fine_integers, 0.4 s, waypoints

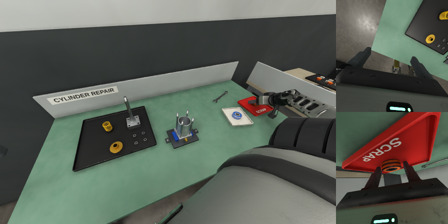R 265 -808 21, 60 -38 -70, 54 84 0, 60. L 395 257 253, 0 0 -100, 0 -100 0, 110. Base. Head -33 45. Camera 108 -44 478, 59 -39 -71, -54 -84 0
26514,-80802,2082,6669,22719,-2786,6040,39486,25680,25270,31413,10,1,11000,0,0,0,-5753,7838

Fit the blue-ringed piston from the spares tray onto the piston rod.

26541,-80460,5410,6434,22773,-2674,6040,39486,25681,25278,31413,10,3,11000,-3,-1,0,-5735,7837
